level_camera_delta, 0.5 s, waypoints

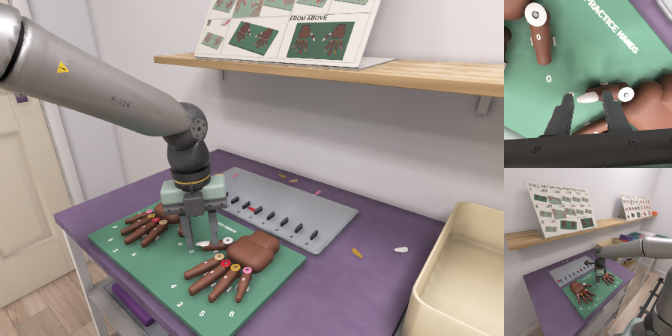R -104 371 483, 5 100 -2, 99 -4 12, 35. Base. Camera 414, -1 42 91, 100 2 0

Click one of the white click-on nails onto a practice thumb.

R489498498500500500497 B500499500
